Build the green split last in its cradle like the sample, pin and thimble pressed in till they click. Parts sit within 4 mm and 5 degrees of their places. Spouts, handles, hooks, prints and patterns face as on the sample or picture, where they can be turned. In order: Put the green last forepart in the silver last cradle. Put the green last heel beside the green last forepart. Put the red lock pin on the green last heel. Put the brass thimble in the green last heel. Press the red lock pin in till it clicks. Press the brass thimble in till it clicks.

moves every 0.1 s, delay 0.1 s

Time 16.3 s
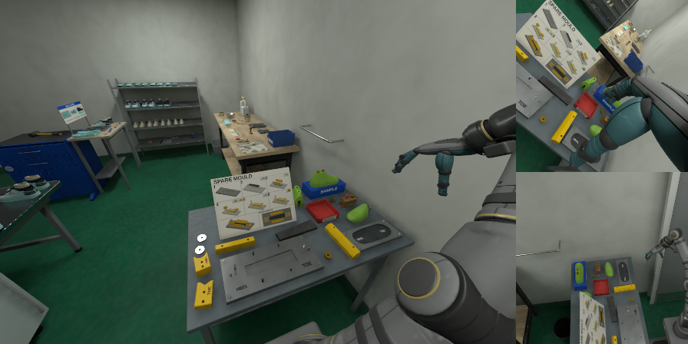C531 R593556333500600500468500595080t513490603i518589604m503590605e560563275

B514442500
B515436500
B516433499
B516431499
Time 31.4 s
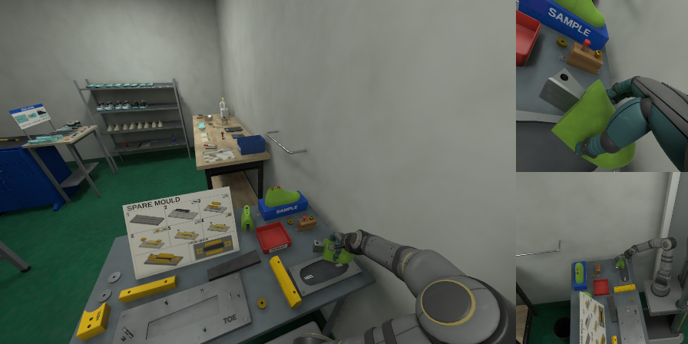C531 R575655356488599502518500598064t513502605i518578605m503580605e562564267

R502508493500477500500t503532496i499479499
R502509494500477500500
R501510495500477500500
R500511496499479500500
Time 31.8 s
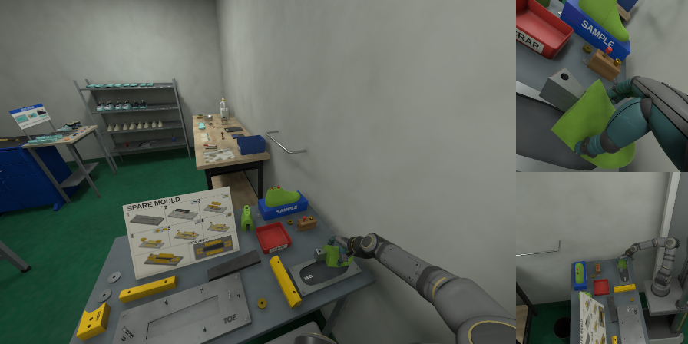C531 R575658354488599500493500600064t513502605i518578605m503580605e574574260

R500513497499481500500
R500514498499487500500
R500515499500493500500
R500511500
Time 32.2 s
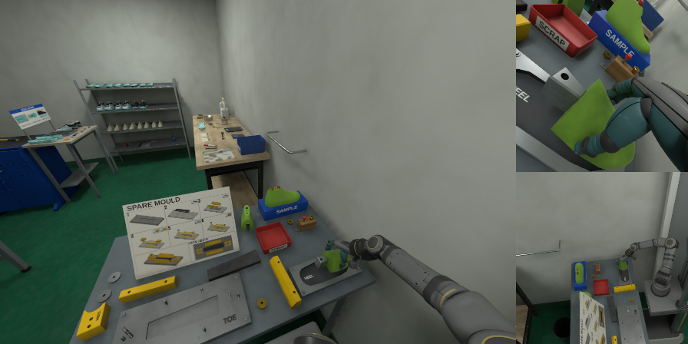C531 R576663352488599496468500595064t514502605i518578605m503579605e582584259

R499506500500499500500
hold
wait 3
Rt501531496m501489500
R499498501
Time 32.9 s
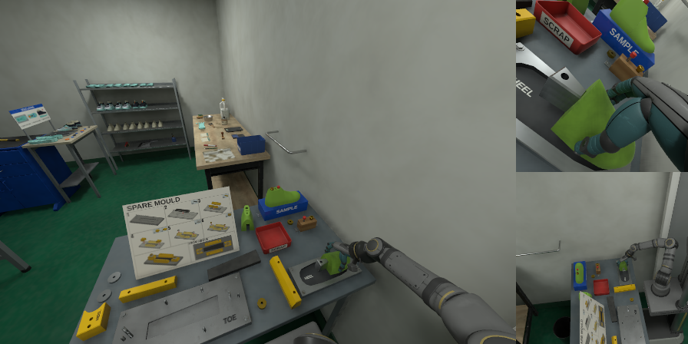C531 R576666352488599496467500594064t514502605i518578605m503579605e583586260

R499498502
hold
hold
hold
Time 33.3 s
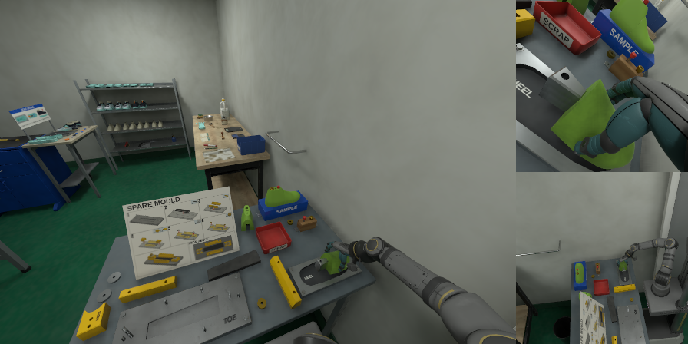C531 R575665352488599496467500594064t514502605i518578605m504579606e583586260

hold
R499500500
R499502500500500499500
R498504500501499498500
R498505500501499497500
R498505499501499497500
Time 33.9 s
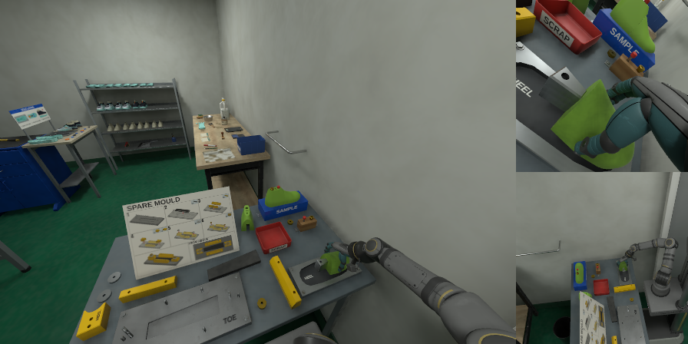C531 R575666352489599496467500594064t514502605i518578605m504579606e583586260

R498505499500499497500
R498505500500499498500t500531496
R499506501
R500506501500500499500
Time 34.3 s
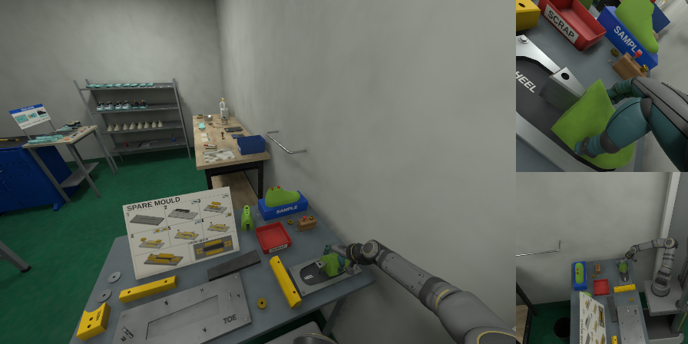C531 R575669352493600497465501594064t513501605i518578605m504579606e583585261

R500506500
R500505500
R500506501
R501507501
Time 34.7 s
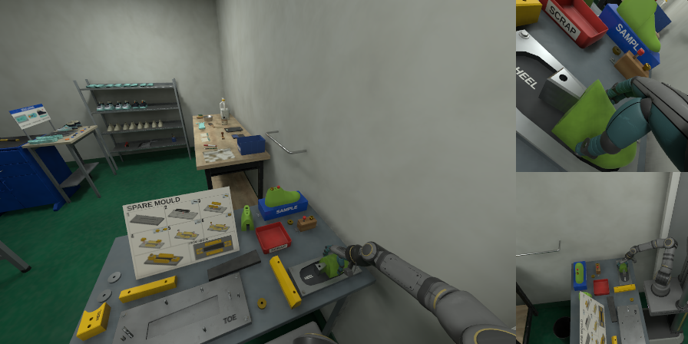C531 R575670352493600497465500594064t512501605i518578605m504580605e583586262

R500498501
hold
hold
hold
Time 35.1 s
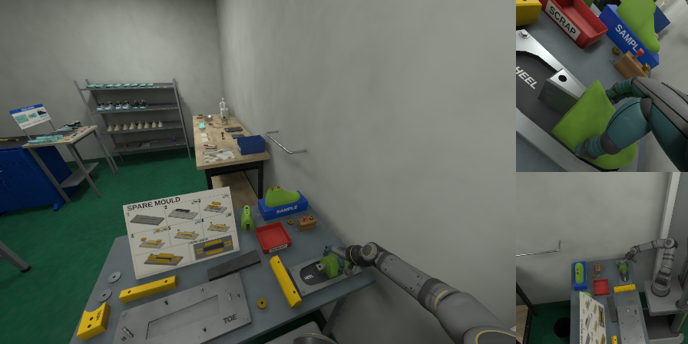C531 R575670352493600498465500594064t512501604i518577605m504579605e583586261

Rt503533496i499481499
hold
R500499501500500501500
R500498500499501502500
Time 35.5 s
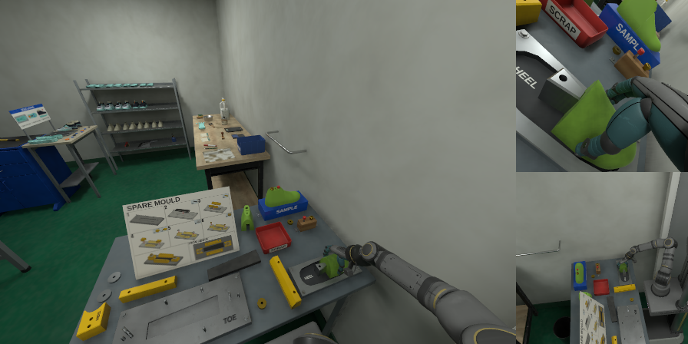C531 R575670352493600497465501594064t512501604i518577605m504579605e583586262

R499497500499502503500
R498497500499502503500
R498499500499501503500
R499502500
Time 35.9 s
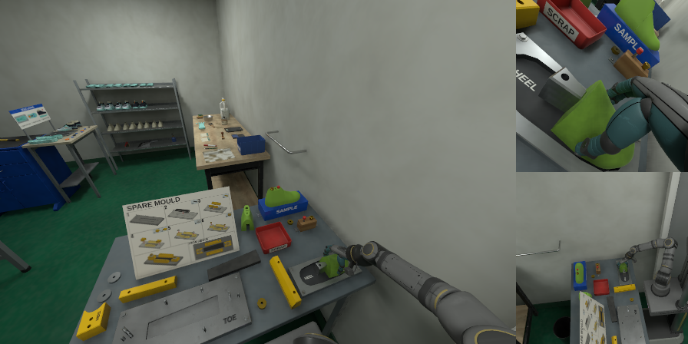C531 R575670352491599496467501594064t513501604i518577605m504579606e583586261

R500504500
R501505501
R501505501
R501505501
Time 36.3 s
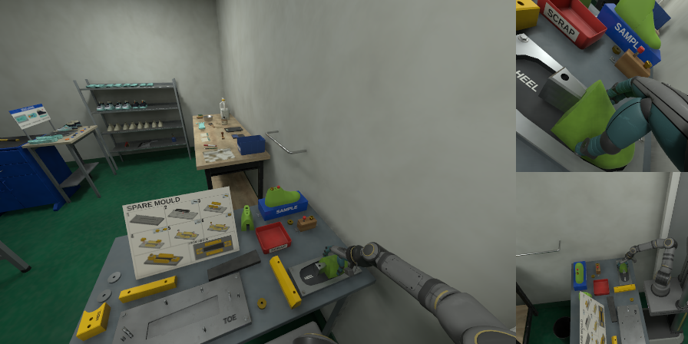C531 R575671351489599495467501594064t513501604i518577605m504579606e584587262

R500504501
hold
hold
R500500500t503526498i499484500m500491499
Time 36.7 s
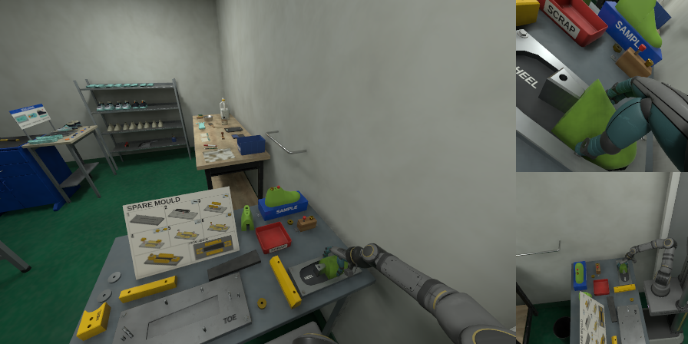C531 R575673352489599496467501594064t513501604i518577605m504579605e585588262

Rt501510500i500494500m500497500
Rt500499500i500501500m500501500
Rt499499500i500501500m500501500
R499500501t499499500i500501500m500502500
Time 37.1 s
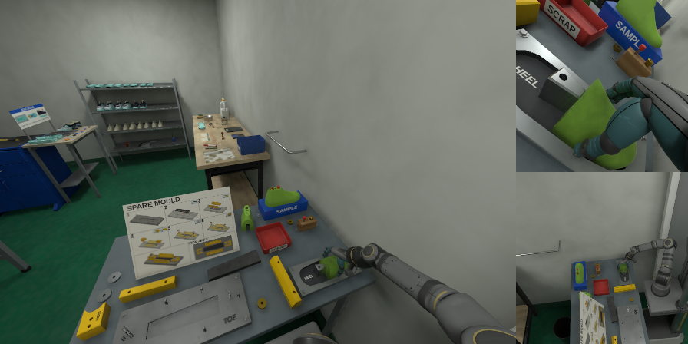C531 R575673352489599495467501594068t513499604i518579605m504580605e585588262

Rt500499500i500502500m500502500
Rt500495500i500505500m500505500
Rt500494500i500505500
Rt500496500m500502500
R500499501i500502500m500501500
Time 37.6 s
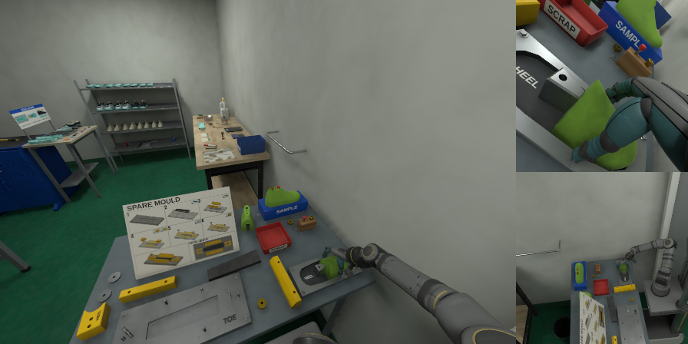C531 R575673352489599495467501594078t513493604i518584605m504585605e585588262

R500493501t500497499i500504499m500504500
R500484501
R500469500
R498457501t500506501i500494501m500497500
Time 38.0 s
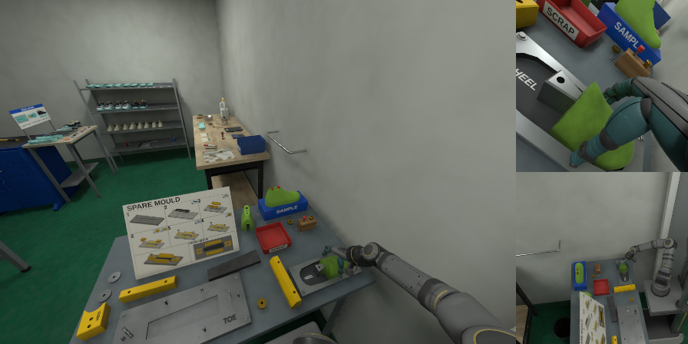C531 R575671352489599495467501594080t513490603i518588604m504588605e584587262

R491451505500498499500t500509501i500491501m500491500
R482453512501495498500t500508501m500488500
R470463520502489496500t500506500i500495500m500495500
R460474526503483495500t500505500i500495500m500495500
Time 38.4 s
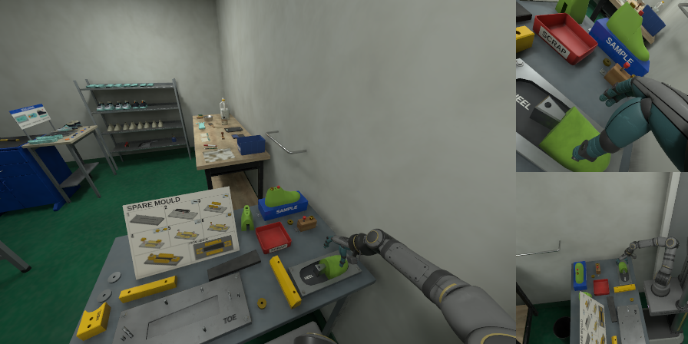C531 R573655353490599496465501594070t513497604i518580605m504581605e579580260

R454485530503479494500i500497501m500499500
R451491532504478493500t500514500i499491500m500494499
R450494532505478493500t500504500i500498500m500499500
R450495532506478494500t500514500i500491500m500495500
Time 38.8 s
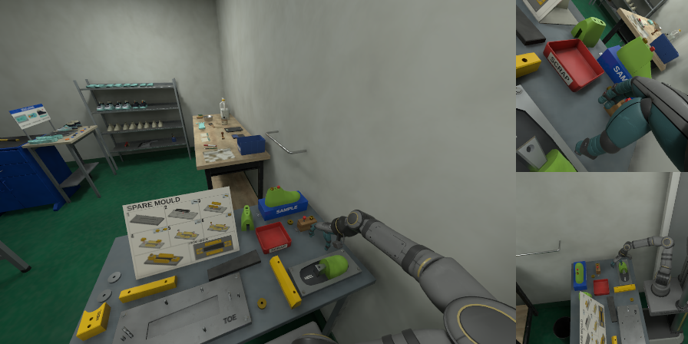C531 R558648363498600498445501584058t513504605i518574606m504576605e578578269

R450496532506477494500t500494500i500504500m499501501e500509540
R451497532506477495500m499501500
R450496532507477495500m500502500
R451496531507478496500
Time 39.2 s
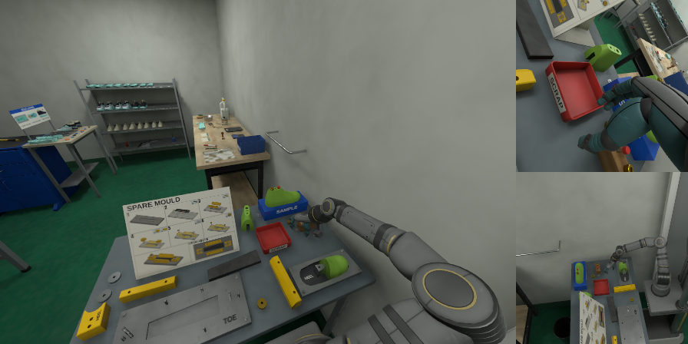C531 R541646374506600505424501565055t513507605i518574606m503575606e577580283

R451496531508478496500t500499500
R451497531508478496500
R451496531508478497500
R451496531508478497500
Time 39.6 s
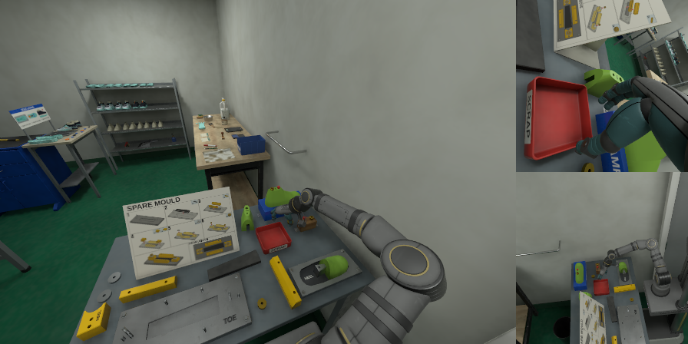C531 R524645385508598516409500542060t513503605i518576606m504576605e573585298

R452496531508478498500
R452497531509478499500
R452497531509478500500
R453499531509478500500
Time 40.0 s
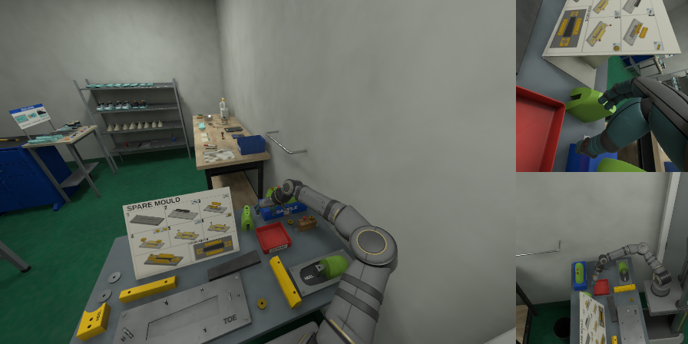C531 R506644397505596527401501516060t513503605i518576606m504576605e565592313

R455505530507481500500
R459512527506484500500
R470517519
R483517511503496500500
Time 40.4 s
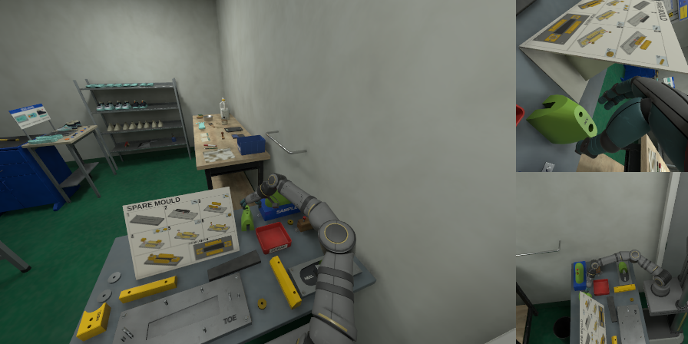C531 R490645407497594535400500491060t513503605i518576606m504576605e550601325

R494511505
hold
R501500500500500500500
R501499500
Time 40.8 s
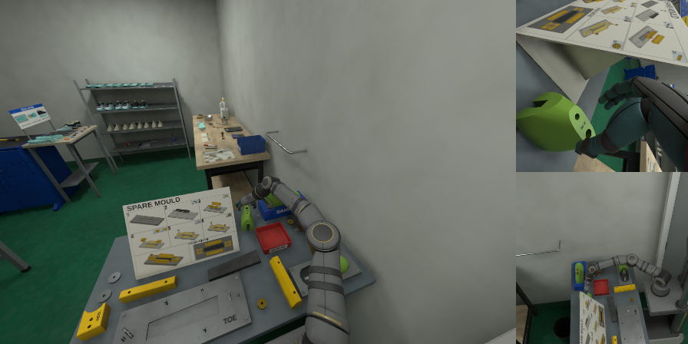C531 R485650410496593537401500488060t513503605i518576606m504576605e546605328

hold
hold
R500505502
R500511505
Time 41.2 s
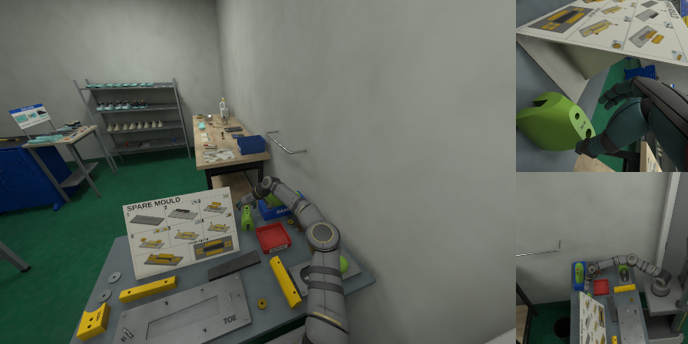C531 R485649411496593537401500487060t513503605i518576606m504576605e546605328

R499519509
R499524512
R499526509
R500525505
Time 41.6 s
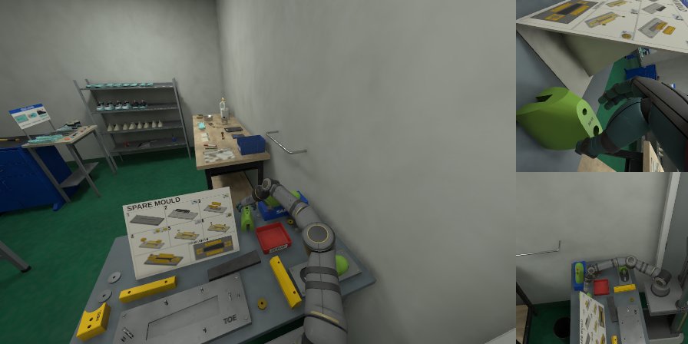C531 R485655413496593537401500487060t513503605i518576606m504576605e543608330

R500520501
R500516500
Re502507499
R500504500
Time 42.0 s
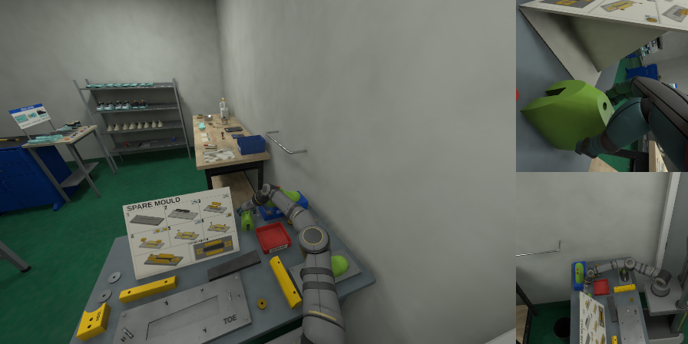C531 R485663414496593537401500487060t513503605i518576606m504576605e541612331

hold
Rt500502500i500499500m500497500
Rt500504500i500496500m500495500
Rm500495500
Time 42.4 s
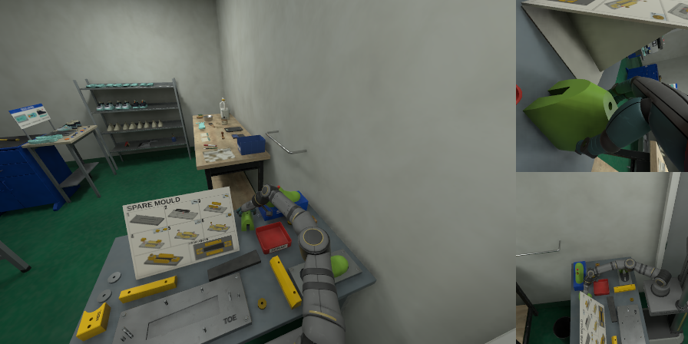C531 R485664414496593537401500487059t513503605i518575606m504575605e541614331

Rt500504500i500497500m500495500
Rt500504500i500496500m500495500
Ri500496500m500495500
Rt500504500i500496500m500495500
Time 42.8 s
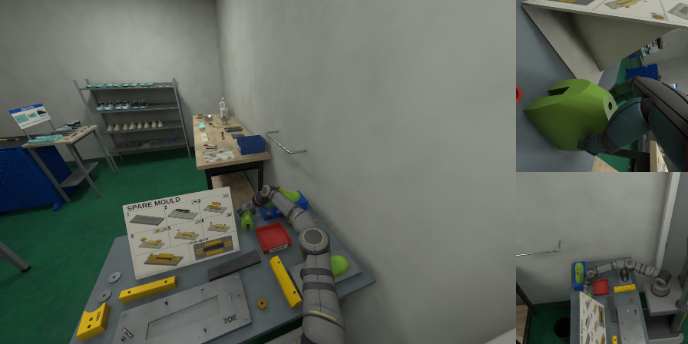C531 R485664414496593537401500487049t513508605i518571606m504569605e541614331

Rt500504500i500496500m500495500
Rt500504500i500495500m499500500
Rt500499500i500495500m500501500
Rt500505499m500497499
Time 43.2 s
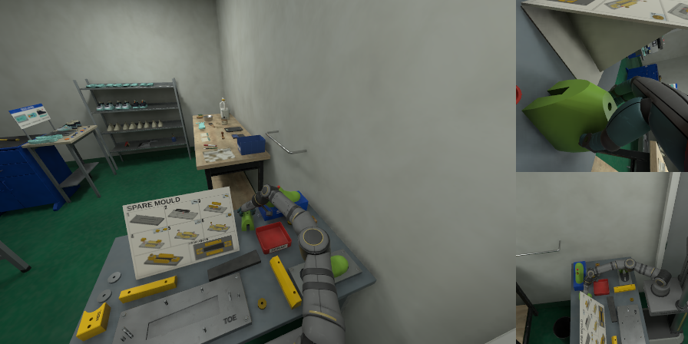C531 R485664414496593537401500487042t513511605i517567606m504565606e542614331

Rt501517497i500490498m500492498
Rt502529493i500483496m500489497
Rt502530492i500482495
R500498500t502531491i499480495m500488497
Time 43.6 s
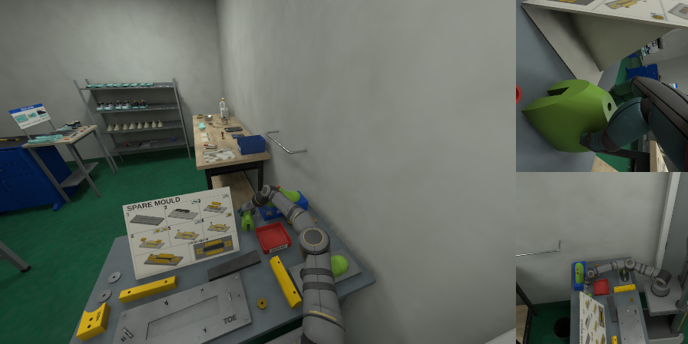C531 R485664414496593537401500487038t513512604i518565605m503563605e541614331

R500493500
R500485500500501501500
R501472499500503501500
R502462497500506500500
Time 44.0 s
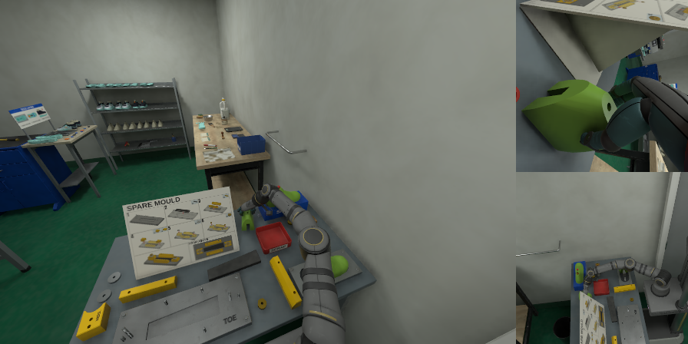C531 R485662414496593537401500488037t513513604i517564605m503563605e542613330

R504460495500512500500
R505466494500517500500
R506474493500521500500
R506480492500523500500
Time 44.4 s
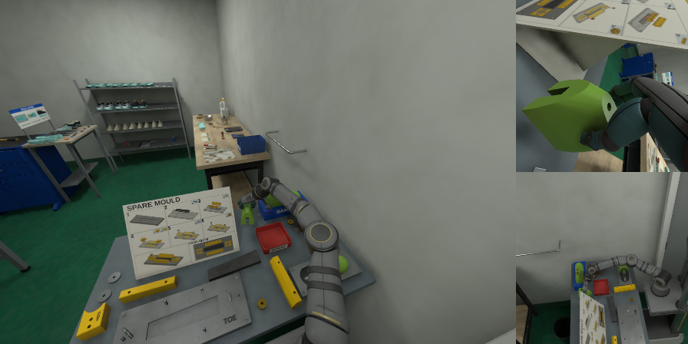C531 R486650413500593538400500500037t513513604i517564605m503563605e546603328

R507482491500524500500
R508484491500524500500e505466482
R508485490500523500500e500466481
R508486490500523501500
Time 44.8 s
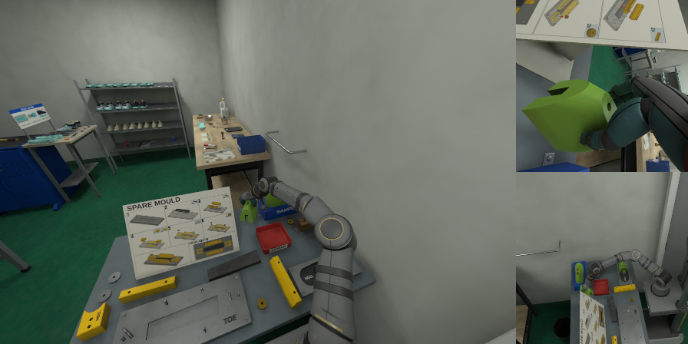C531 R489643410511593536404500528037t513513604i517564605m503563605e549591322

R509486489500523500500
R510487489500524500500
R510488489500524500500
R510489488500524500500
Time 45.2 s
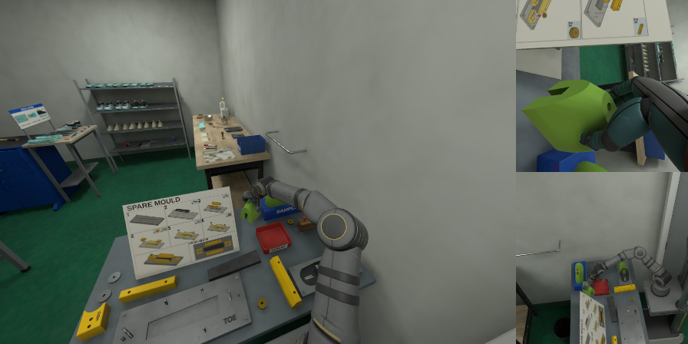C531 R492639407521593532416500554037t513513604i517564605m503563605e546578314

R511490488499524500500
R512491488500524500500
R512492488500524500500
R512492488500524500500
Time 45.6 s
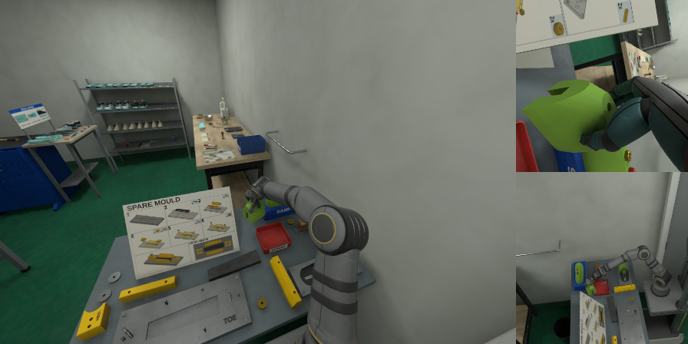C531 R497636402529593524435500576037t513513604i517564605m503563605e538568307

R512493488500524500500
R512494488500524500500
R513495488500523500500
R513495487500523500500
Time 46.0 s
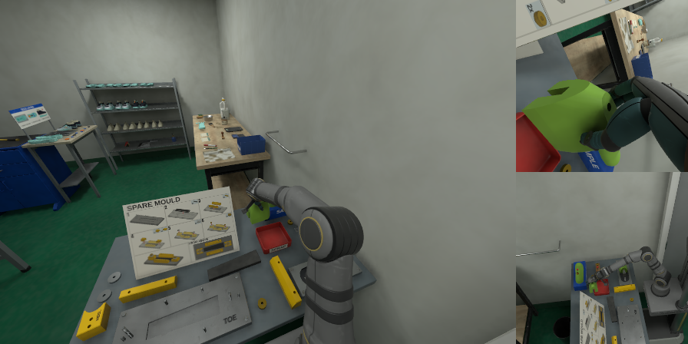C531 R501634398534593515460500592037t513513604i517564605m503563605e531564301

R513495487500524500500
R513496487500524500500
R513496488499524500500
R513497488499523500500
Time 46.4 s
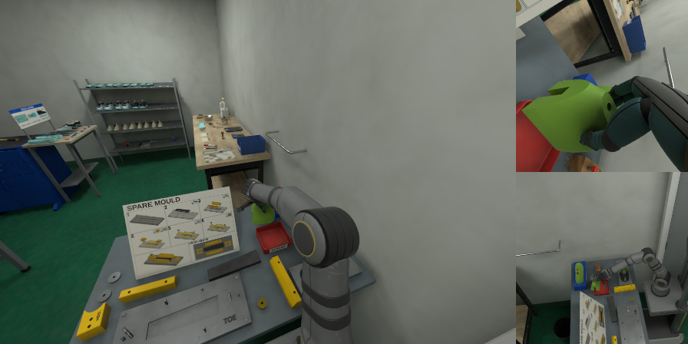C531 R505632393537593506484500599037t513513604i517564605m503563605e527562299

R513497488500524500500
R513498487500524500500
R514498487500524500500e499502504
R514498487499523500500t501530491
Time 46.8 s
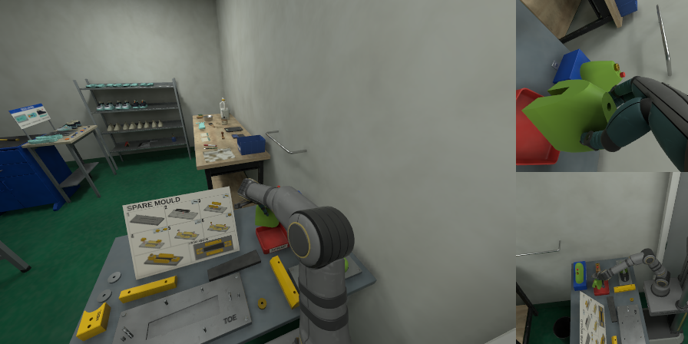C531 R510632388537593494517500599037t513513604i517564605m503563605e525562299

R514498488500523499500
R514498488500523499500
R514498488500524500500
R514499487500524500500
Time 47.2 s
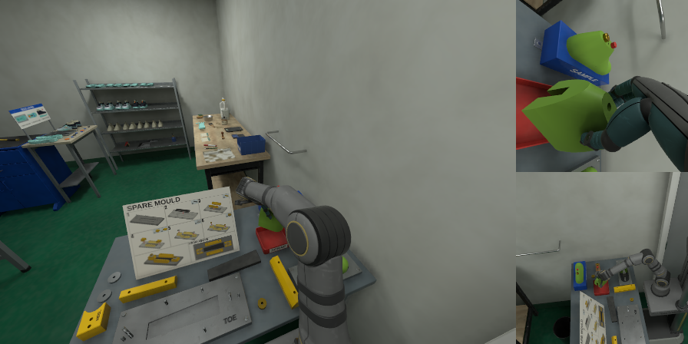C531 R515631383534593484544500590037t513513604i517564605m503563605e525563300

R515499487500524500500
R514499487499523500500
R514499487499523500500
R514499487500523500500
